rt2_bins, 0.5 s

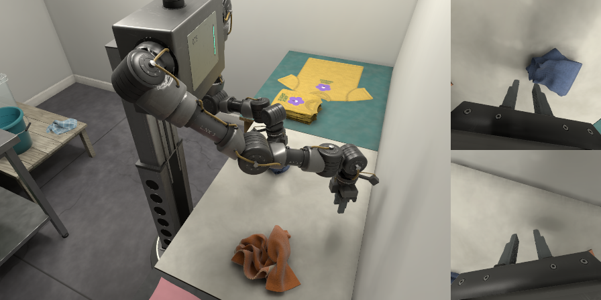R 624 -68 898, 4 -9 -100, 35 -93 9, 31. L 369 110 890, 17 -8 -98, 15 99 -5, 28. Base. Camera 498 -824 1772, -27 70 -67, 94 33 -3

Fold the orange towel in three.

0 128 128 128 128 128 128 182 154 115 132 151 129 64 183 128 128 128
